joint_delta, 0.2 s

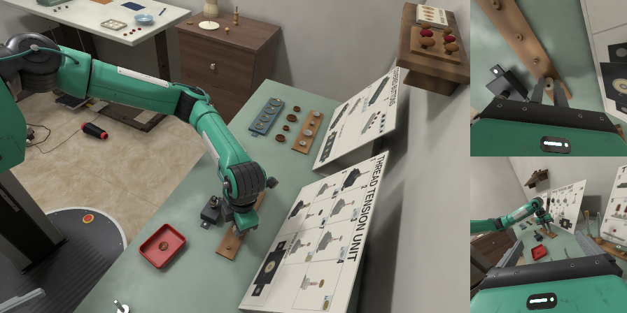R joints 43 47 -52 118 -74 24 -32, 551 -38 207, 30 95 -7, 94 -30 -17, 110. L joints 52 49 -49 91 -114 100 91, 619 368 32, 0 0 -100, 87 -49 0, 20. Torso joints 537. Camera 795 40 695, -37 59 -72, 79 60 8

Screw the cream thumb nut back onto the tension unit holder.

L505501502503503506502481
